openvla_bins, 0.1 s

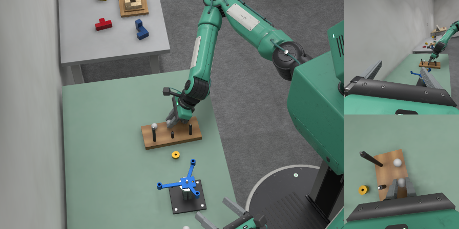R -9 29 2055, -48 59 66, -14 -79 60, 22. L 116 264 1484, -68 -53 50, 69 -23 69, 110. Camera 2488, -3 -60 -80

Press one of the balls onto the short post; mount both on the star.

129 128 120 128 128 128 0 128 128 128 128 128 128 255
